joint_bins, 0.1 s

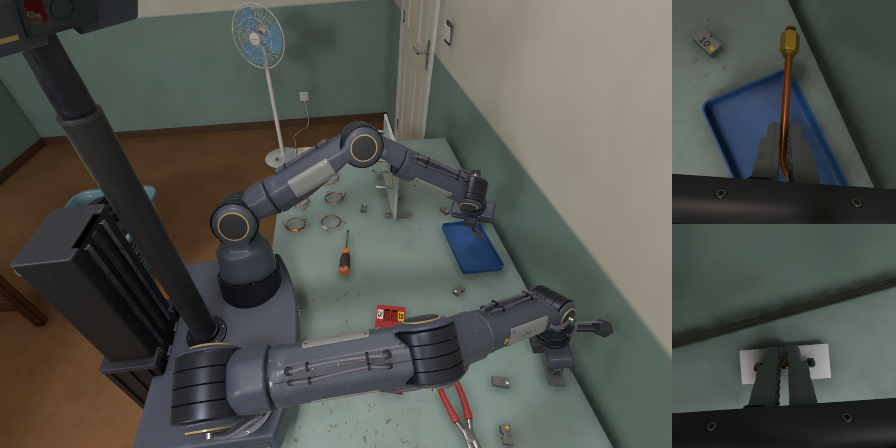R joints -2 83 19 33 -57 54 -138, 760 -124 31, 37 -9 -92, -25 -97 -1, 7. L joints 0 65 -2 54 -58 50 -90, 723 301 95, 36 41 -84, 85 -52 11, 7. Torso joints 544. Base. Camera 267 -454 835, 3 74 -67, 99 -10 -6

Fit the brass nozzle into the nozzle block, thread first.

128 128 128 128 128 128 128 51 128 128 128 128 128 128 128 0 128 128 128 128
